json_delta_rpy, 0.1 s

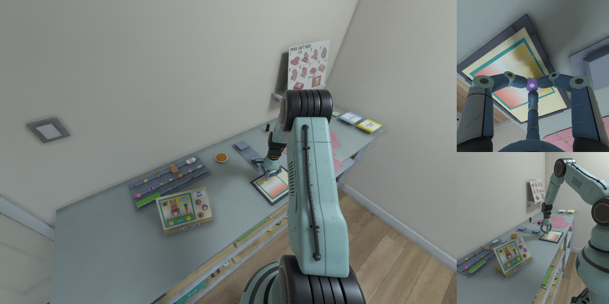R 403 -344 40, 0 1 -100, 50 -87 -1, 19, tips 0 -19 132, 14 8 133, -15 9 133. Base. Camera 38 164 769, 60 -41 -68, -56 -83 0

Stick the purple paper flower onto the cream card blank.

{"arm": {"position": {"x": -14.6, "y": -24.0, "z": -0.2}, "grip": 0.03}}
